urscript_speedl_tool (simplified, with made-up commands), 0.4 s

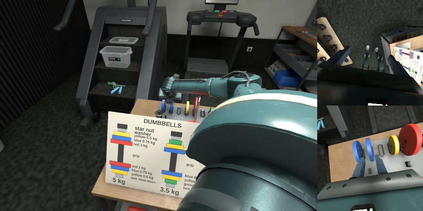R 69 525 697, 11 81 58, 98 0 -19, 30. L -508 160 120, 0 100 0, 66 0 75, 110. Base. Head -49 39. Camera 656, 0 63 78, 100 0 0

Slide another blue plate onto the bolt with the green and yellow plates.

right: speedl(in_tool([-0.003, 0.001, 0.017, 0.00, 0.00, 0.00]), a=5)
right: rq_move(185)
left: speedl(in_tool([0.000, 0.000, 0.000, 0.00, 0.00, 0.00]), a=5)
left: rq_move(0)
set_base([0.000, 0.000, 0.000])
set_head([0.00, 0.00])
